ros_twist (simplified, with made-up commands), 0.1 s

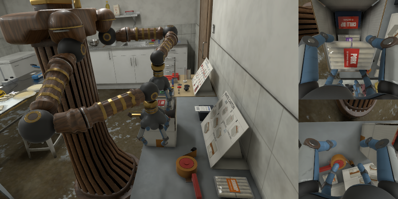R 484 -326 961, 0 26 -97, 70 69 18, 104, tips 0 -62 179, 62 0 179, 0 62 179, -62 0 179. L 480 -72 1014, -1 1 -100, 70 72 0, 143, tips 0 84 179, 78 8 178, -8 -79 179, -82 -7 179. Base. Camera 629 -1102 1544, -18 88 -43, 98 17 -7

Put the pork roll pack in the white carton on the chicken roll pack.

right_twist: {linear: {x: 0.000, y: -0.003, z: -0.001}, angular: {x: 0.00, y: 0.00, z: 0.00}}
right_gripper: {position: 0.104}
right_thumb: {thumb_x: 0.000, thumb_y: 0.000, thumb_z: 0.000}
right_index: {index_x: 0.000, index_y: 0.000, index_z: 0.000}
right_middle: {middle_x: 0.000, middle_y: 0.000, middle_z: 0.000}
right_ring: {ring_x: 0.000, ring_y: 0.000, ring_z: 0.000}
left_twist: {linear: {x: -0.002, y: -0.030, z: 0.001}, angular: {x: 0.00, y: 0.00, z: 0.00}}
left_gripper: {position: 0.127}
left_thumb: {thumb_x: 0.000, thumb_y: 0.000, thumb_z: 0.000}
left_index: {index_x: 0.000, index_y: 0.000, index_z: 0.000}
left_middle: {middle_x: 0.010, middle_y: 0.000, middle_z: 0.000}
left_ring: {ring_x: 0.000, ring_y: 0.000, ring_z: 0.000}
cmd_vel: {linear: {x: 0.000, y: 0.000}, angular: {z: 0.00}}
